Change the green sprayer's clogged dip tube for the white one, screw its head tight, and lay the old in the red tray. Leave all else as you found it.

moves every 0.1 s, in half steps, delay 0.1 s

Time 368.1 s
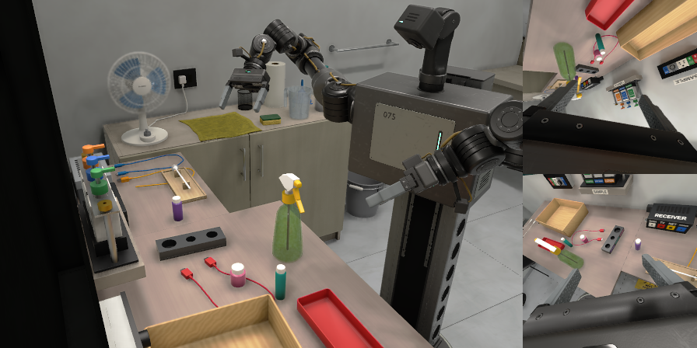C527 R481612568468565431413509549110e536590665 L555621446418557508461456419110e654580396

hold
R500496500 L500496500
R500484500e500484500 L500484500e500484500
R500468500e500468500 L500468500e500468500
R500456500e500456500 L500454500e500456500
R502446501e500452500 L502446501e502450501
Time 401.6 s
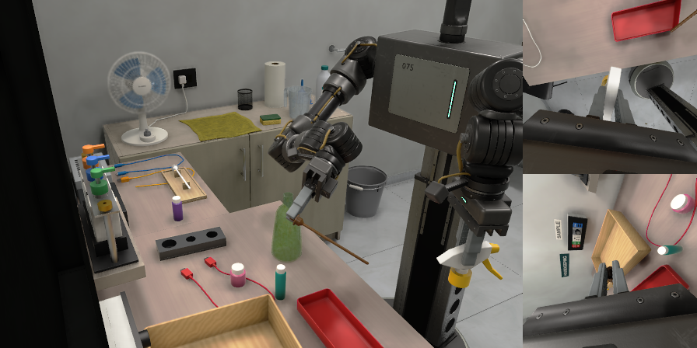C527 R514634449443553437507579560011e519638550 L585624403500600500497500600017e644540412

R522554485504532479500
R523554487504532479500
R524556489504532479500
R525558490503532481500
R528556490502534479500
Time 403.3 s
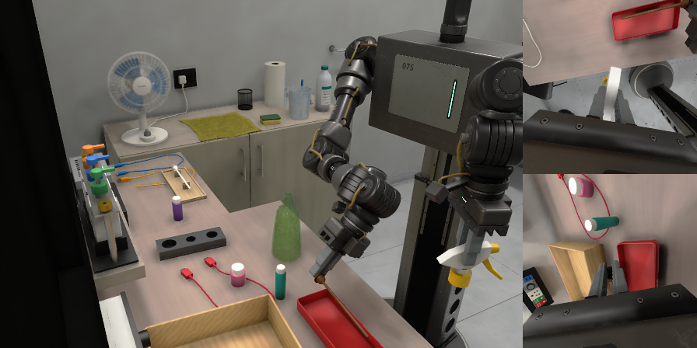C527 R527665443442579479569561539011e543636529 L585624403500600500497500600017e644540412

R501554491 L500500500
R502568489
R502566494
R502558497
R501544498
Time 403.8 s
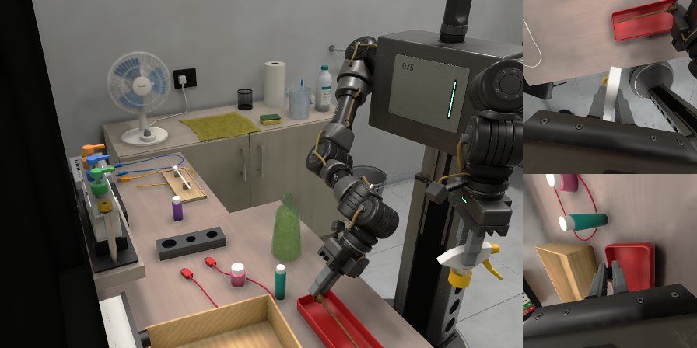C527 R527678441442578479569562539011e545637529 L585624403500600500497500600017e644540412

R502530501
R500516500
R499508502500500500506
R500502500
hold
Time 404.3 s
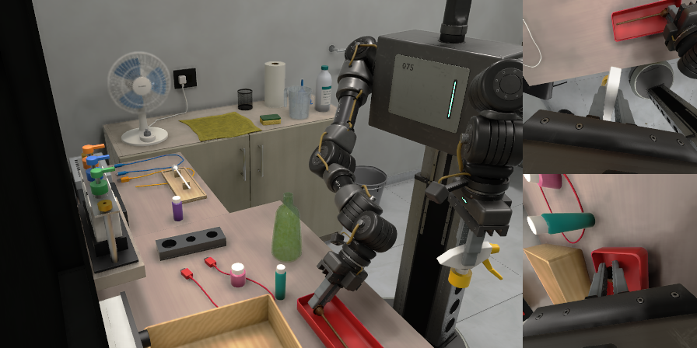C527 R528686440442578479569562539011e547638529 L585624403500600500497500600017e644540412

R500500500
hold
hold
hold
R505484503
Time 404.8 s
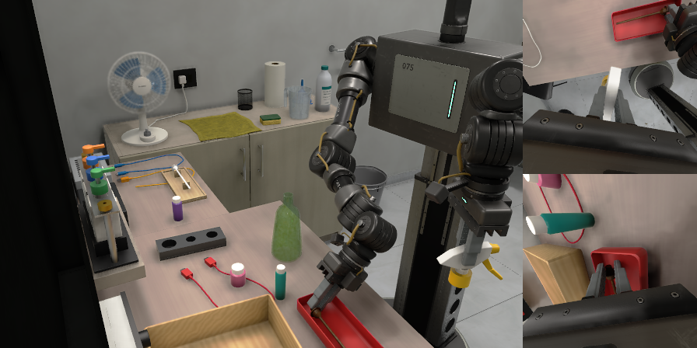C527 R528686440442578479569562539017e547638529 L585624403500600500497500600017e644540412

R509464504
R506434502
R500418500
R498440499
hold
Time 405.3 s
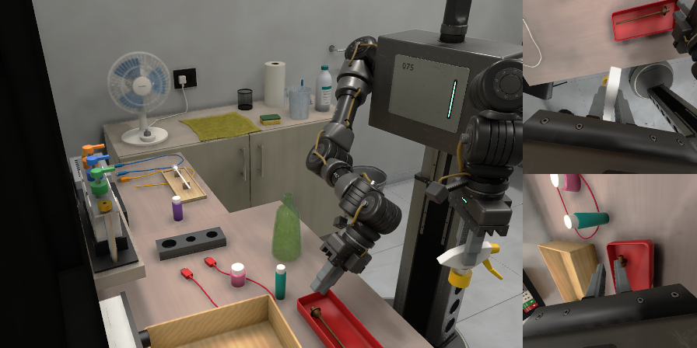C527 R529672441442578478569562538017e545637529 L585624403500600500497500600017e644540412

R497494501500500500508
R486464503
R472426506502500501500
R443418518506500506500
R417438532510500511500
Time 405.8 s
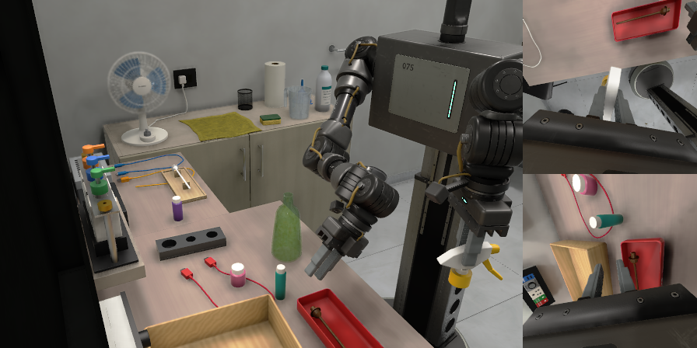C527 R525662441441578479568562539025e542634528 L585624403500600500497500600017e644540412

R397452540511502512500
R393460542511502512500
R396464546511500512500
R398466550510500511500
R399466556508500510500e439488542
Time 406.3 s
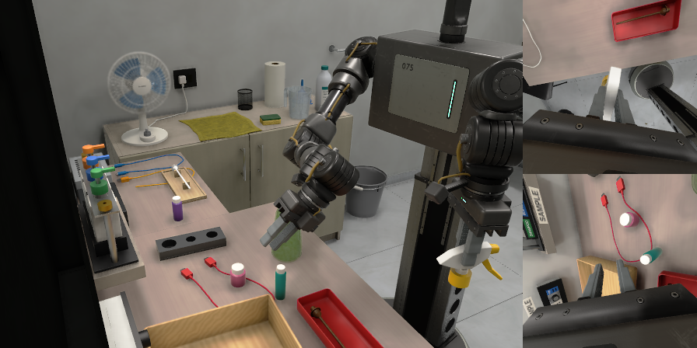C527 R499650452434574487562564545025e529630533 L585624403500600500497500600017e644540412

R401468560509500508500
R403474563509500508500
R405474565508500510500
R408478571508500510500
R411480573506502506500
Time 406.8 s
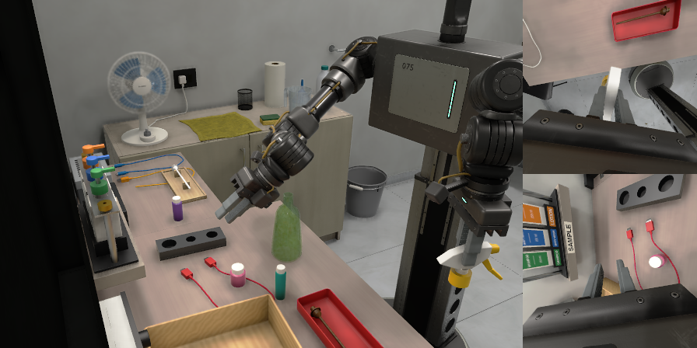C527 R473642469428569492557565550025e515629546 L585624403500600500497500600017e644540412

R414484577506502506500
R416486581504500505500
R421490584504500505500
R424494587
R428496592503500502500
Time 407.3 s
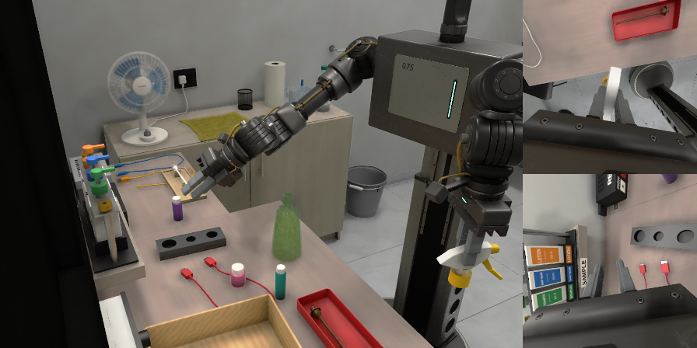C527 R451639490425566495554566553025e506630562 L585624403500600500497500600017e644540412

R432500596
R437502600
R442506603498502499500
R449512603
R454514604497500498500
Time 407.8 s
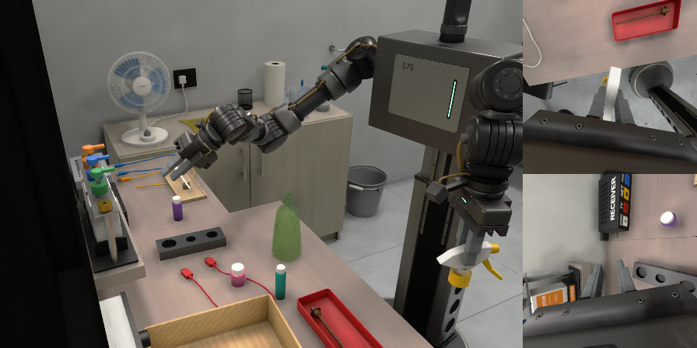C527 R435640515425566495554565553025e504637580 L585624403500600500497500600017e644540412

R458518604498500496500
R462520609496502495500
R469524606496502495500
R472526608494500494500
R478528607494500494500
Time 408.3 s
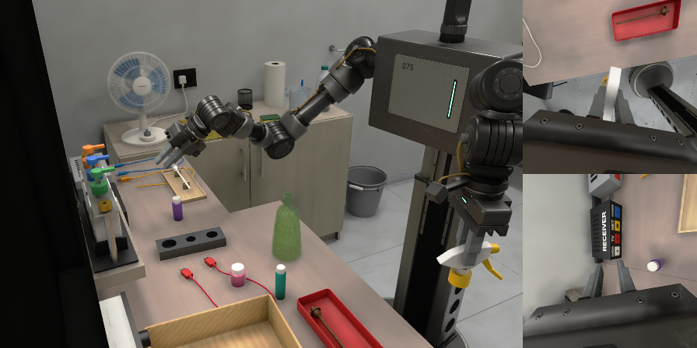C527 R425645543428569493557565550025e511647592 L585624403500600500497500600017e644540412

R482532608493502493500
R486534608494502491500
R490536610492502490500
R494536608492500490500
R496538608492500490500
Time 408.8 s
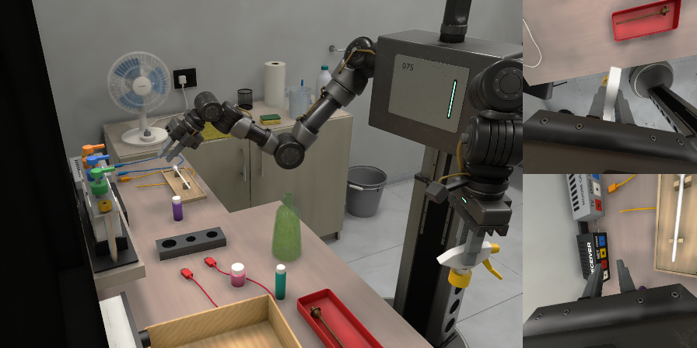C527 R421654572433574488562564546025e520656590 L585624403500600500497500600017e644540412

R501540608490502489500
R505542606490502489500
R510544605490502486500
R513544604490502486500
R514542600489500488500
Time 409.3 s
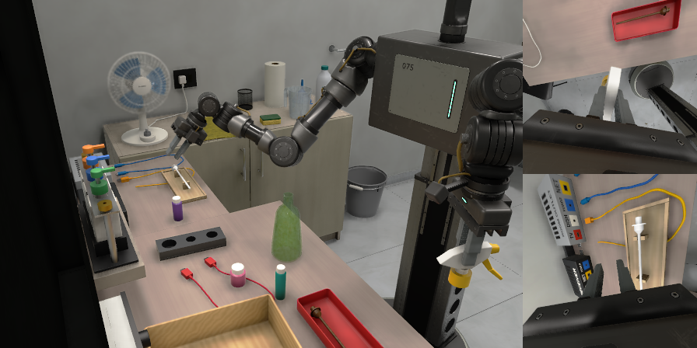C527 R423665599441579481569561540025e519654583 L585624403500600500497500600017e644540412

R514540595489500488500
R512532573492500490500
R509522552496502492500
R506512528
hold
